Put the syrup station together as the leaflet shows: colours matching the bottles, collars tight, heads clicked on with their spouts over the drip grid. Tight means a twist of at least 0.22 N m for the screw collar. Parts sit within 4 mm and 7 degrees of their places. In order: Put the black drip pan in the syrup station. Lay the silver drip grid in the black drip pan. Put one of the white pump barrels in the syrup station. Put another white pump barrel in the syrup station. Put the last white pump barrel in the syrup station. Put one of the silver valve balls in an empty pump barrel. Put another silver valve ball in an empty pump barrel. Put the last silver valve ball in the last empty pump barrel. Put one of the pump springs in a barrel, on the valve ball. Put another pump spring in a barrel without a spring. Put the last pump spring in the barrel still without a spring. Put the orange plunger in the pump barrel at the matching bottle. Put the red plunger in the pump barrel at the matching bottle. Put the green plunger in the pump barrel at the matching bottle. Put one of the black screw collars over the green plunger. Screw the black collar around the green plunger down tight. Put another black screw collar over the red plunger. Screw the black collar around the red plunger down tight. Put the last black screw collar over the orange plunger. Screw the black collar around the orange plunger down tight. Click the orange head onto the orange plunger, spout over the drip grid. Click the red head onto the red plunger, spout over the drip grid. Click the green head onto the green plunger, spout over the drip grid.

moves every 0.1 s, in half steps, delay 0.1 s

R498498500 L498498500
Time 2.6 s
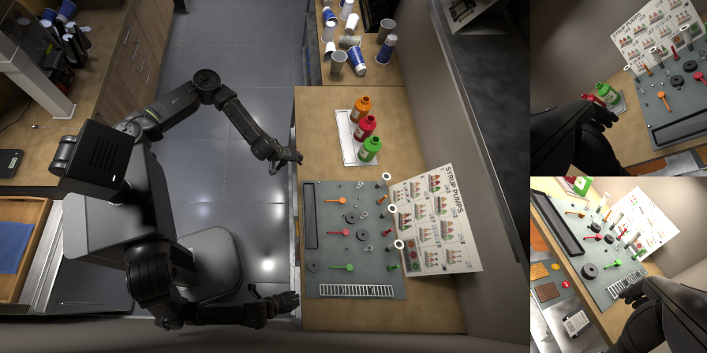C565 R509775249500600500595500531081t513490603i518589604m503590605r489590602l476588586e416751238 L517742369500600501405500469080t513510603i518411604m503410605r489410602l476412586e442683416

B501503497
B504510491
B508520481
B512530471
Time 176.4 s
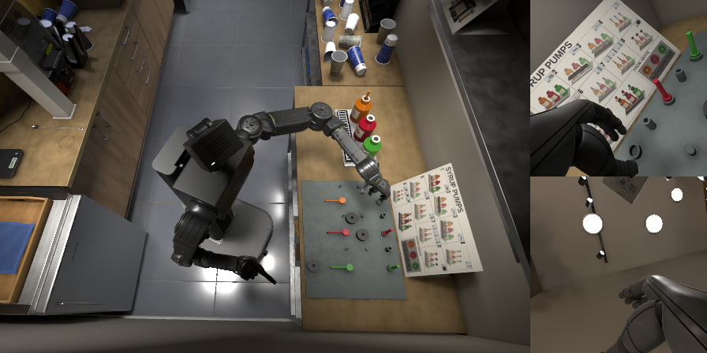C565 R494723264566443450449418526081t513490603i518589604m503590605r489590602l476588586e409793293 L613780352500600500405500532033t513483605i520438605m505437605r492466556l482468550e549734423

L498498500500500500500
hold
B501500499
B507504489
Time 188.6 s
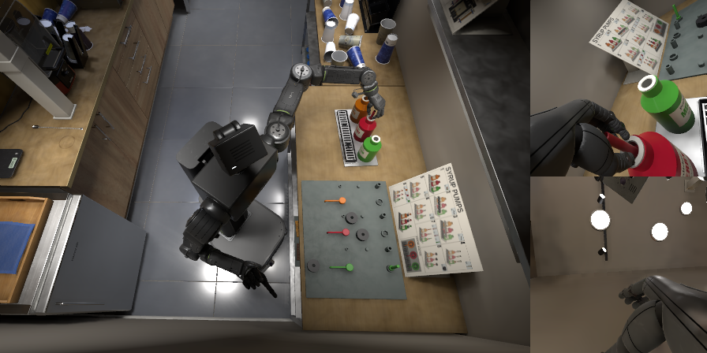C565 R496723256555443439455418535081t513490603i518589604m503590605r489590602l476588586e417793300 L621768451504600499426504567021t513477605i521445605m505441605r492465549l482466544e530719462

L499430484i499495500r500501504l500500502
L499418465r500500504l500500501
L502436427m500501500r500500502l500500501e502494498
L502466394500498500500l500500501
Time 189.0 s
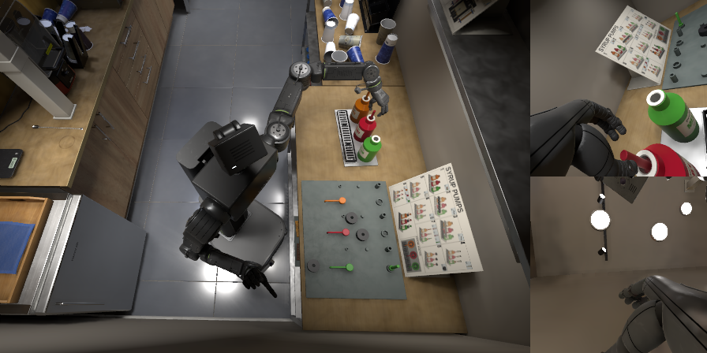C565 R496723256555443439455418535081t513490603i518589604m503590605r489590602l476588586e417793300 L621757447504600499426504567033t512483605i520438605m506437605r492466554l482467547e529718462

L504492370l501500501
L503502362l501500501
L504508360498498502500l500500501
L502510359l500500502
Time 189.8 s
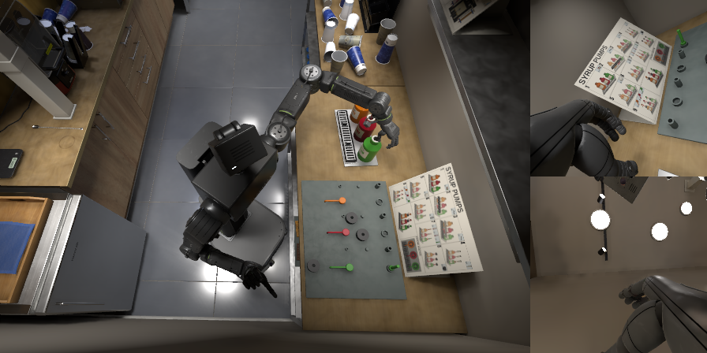C565 R496723256555443439455418535081t513490603i518589604m503590605r489590602l476588586e417793300 L623759402503600500424503565033t512483605i520438605m505438605r492466555l482467550e540717457

L503524364498498502500
L501526363
L501526365
L501526365500498500500
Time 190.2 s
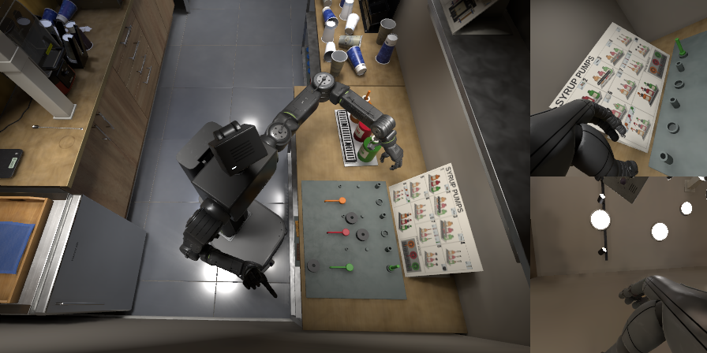C565 R496723256555443439455418535081t513490603i518589604m503590605r489590602l476588586e417793300 L624763379502600499423502564033t512483605i520438605m505438605r492466555l482467550e552720449

L501524365e575524420
L501524363498498500500e570522413
L501524363498498500500
L502526365
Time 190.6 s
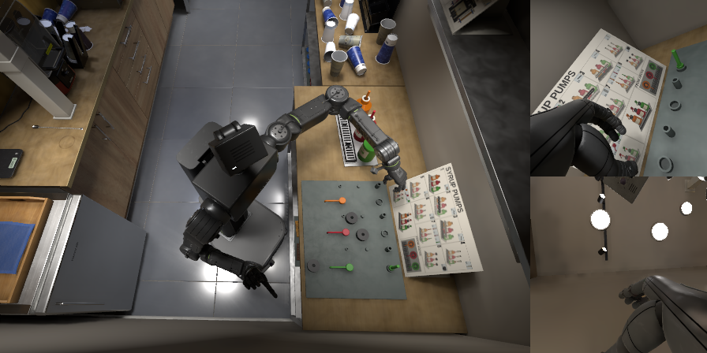C565 R496723256555443439455418535081t513490603i518589604m503590605r489590602l476588586e417793300 L625768355501600499422501563033t512483605i520438605m505438605r492466555l482467550e565724436

L502528365500498500500
L502530365500498500500
L501530365500496500500
L500530367e532520378
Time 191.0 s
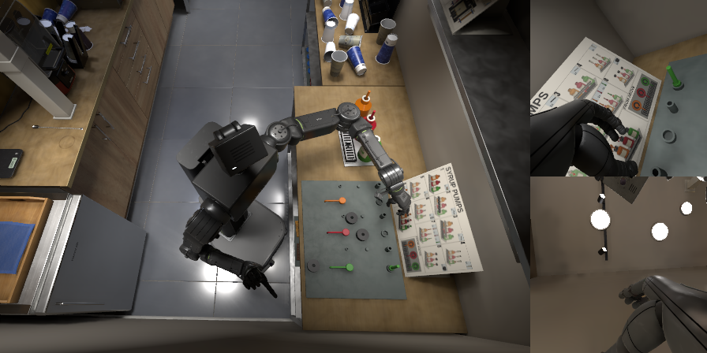C565 R496723255555443439455418535081t513490603i518589604m503590605r489590602l476588586e417793300 L626774329500600499421501562033t512483605i520438605m505438605r492466555l482467550e577730413

L500532367e523518376
L502532367500498500500e514516370
L504532368e505516362
L504534368
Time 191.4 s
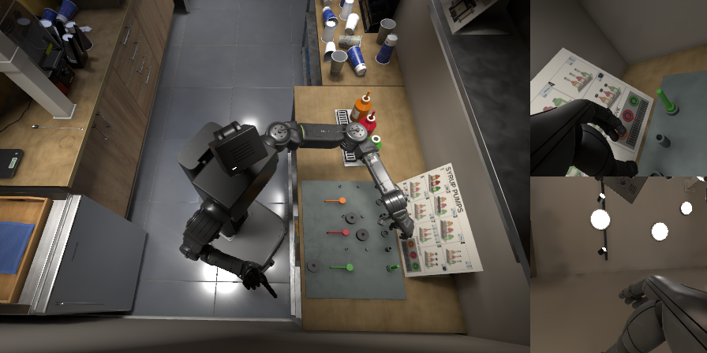C565 R496723255555443439455418535081t513490603i518589604m503590605r489590602l476588586e417793300 L627779309499600500420500561033t512484605i520438605m505438605r492466555l482467550e580732396

L503534372498498498500
L501534380498496498500
L501528402
L501522429
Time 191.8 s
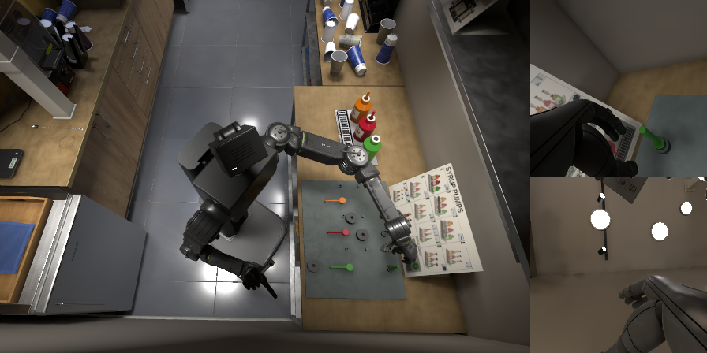C565 R496723255555443439455418535081t513490603i518589604m503590605r489590602l476588586e417793300 L628785286499600499420500559033t512484605i520438605m505438605r492466555l482467550e578735372

L502512462
hold
hold
L499498504500500500500
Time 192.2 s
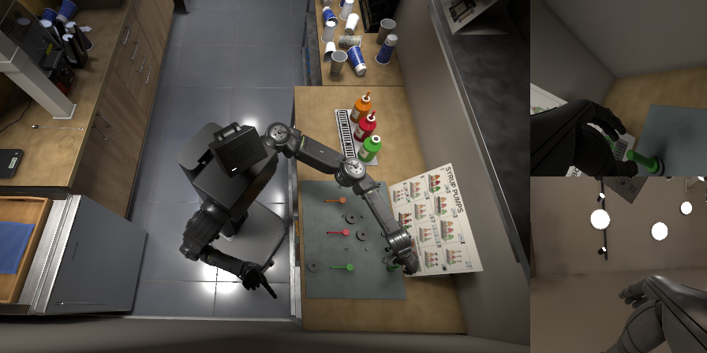C565 R495723255555443439455418535081t513490603i518589604m503590605r489590602l476588586e417793300 L628787279500600499419500559033t512484605i520438605m505438605r492466555l482467550e574736360

hold
hold
L500526502t500496500i500502500m500503500
L502554502t500494500i500505500m500505500
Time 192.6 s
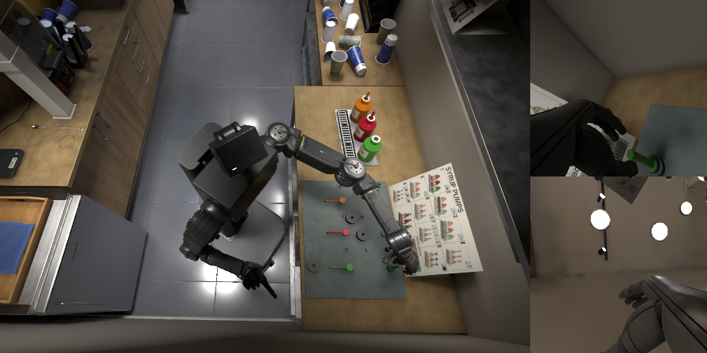C565 R495723255555443439455418535081t513490603i518589604m503590605r489590602l476588586e417793300 L628787279500600499419500559033t512483605i520438605m505438605r492466555l482467550e574736360

L501572504502500498500m500505500
L499568504t500495500i500505500m500505500
L497550503t500495500i500505500m500505500
L497532503i500505500m500505500
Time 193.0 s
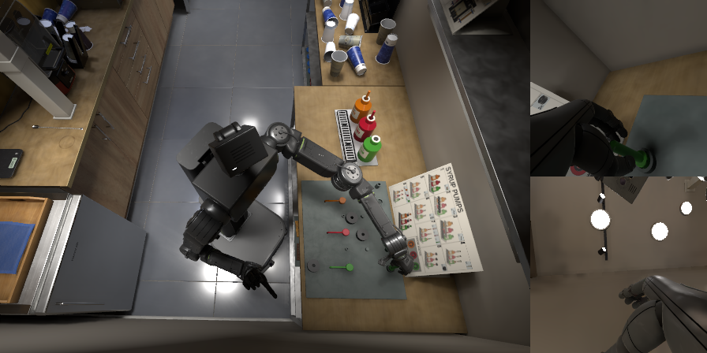C565 R496723255555443439455418535081t513490603i518589604m503590605r489590602l476588586e417793300 L628799279500600501419500559020t513477605i520443605m505444605r492466555l482467550e571741357

L498514502t500495500i500505500m500505500
Lt500495500i500505500m500505500
Lt500495500i500505500m500505500
Lt500495500i500505500m500505500
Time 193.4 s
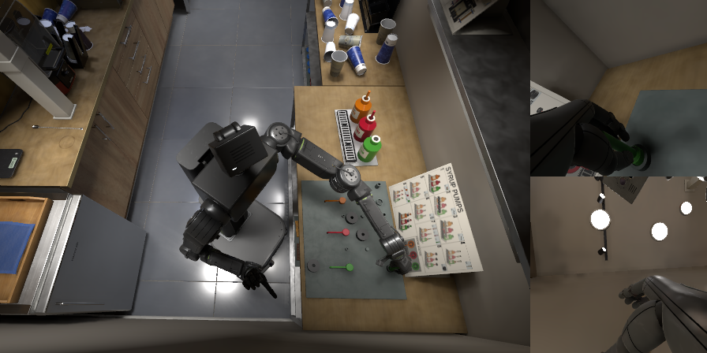C565 R495723255555443439455418535081t513490603i518589604m503590605r489590602l476588586e417793300 L628802279500600501419500559009t513471605i520450605m505450605r492466555l482467550e570743356

Lt500500499i500505500m500500499
Lt500500499i500505500m500500499
Lt500496499i499503500m500502499
Lt501489498i499502499m500506499r500500499l500500499
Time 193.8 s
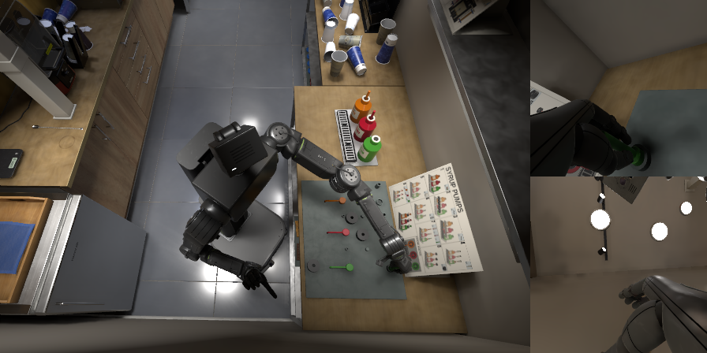C565 R495723255555443439455418535081t513490603i518589604m503590605r489590602l476588586e417793300 L628802279500600501419500559006t513472605i521455606m505451605r492466555l482467550e570743356

L498490502t501485496i498503498m499507498r500500497l501500498
L498482502
L498466502i499505498m499508497l501500498
L497456503i499506498m500508496r500500498l501500498
